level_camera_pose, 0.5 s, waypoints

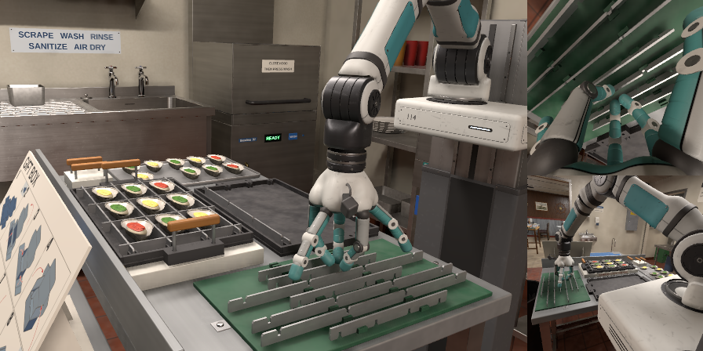R 131 335 736, 0 100 -2, -52 1 86, 13, tips 0 -15 147, 111 -36 129, 9 11 147, -8 11 147, -111 -36 130. Base. Camera 377, 1 26 96, 100 -3 0
R533584434500600498448501586013t500500500i500500500m500500500r500500500l500500500 B500500500

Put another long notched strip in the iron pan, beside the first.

R532590434500600498448501586012m500500499l499500499
